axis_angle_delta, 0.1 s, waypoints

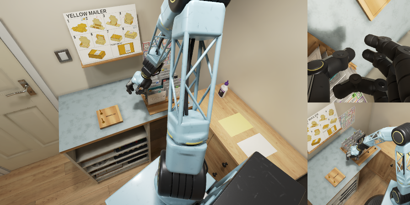R 625 -198 212, 43 20 -88, 76 45 47, 13, tips 0 -19 176, 30 19 178, 0 17 178, -30 -25 119. Camera 0 154 906, 51 -41 -76, -63 -78 0

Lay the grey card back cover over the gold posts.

position: -0.1 -10.5 1.2; rotation: 0.58 0.40 -0.71 17.5; gripper: 1.3; thumb: 0.0 0.0 0.0; index: 0.0 0.0 0.0; middle: 0.0 0.1 0.0; ring: 0.0 0.0 0.0
